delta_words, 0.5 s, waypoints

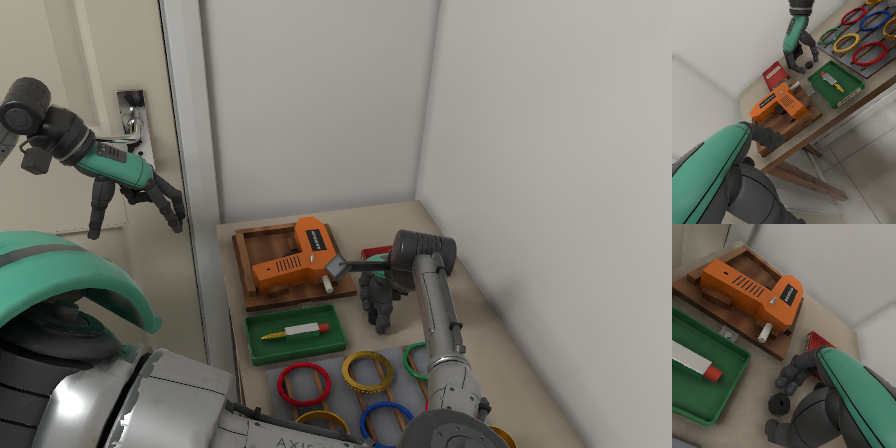R 83 644 665, -1 100 -2, -19 2 98, 36, tips 15 21 125, 23 73 125, 6 71 125, -10 40 66, -22 39 60. L -277 530 718, 0 100 0, -97 0 -25, 96, tips 15 12 123, 24 -105 124, 6 -106 125, -11 -40 70, -22 -38 65. Base. Camera 659, 2 58 81, 100 -3 0

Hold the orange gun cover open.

R up 26 cw 2 open 1t500500500i500499500m500501501r500501499l500500500 L right 26 down 2 away 8 close 18t500488501i500516501m500513500r500499497l501499495 B500500500
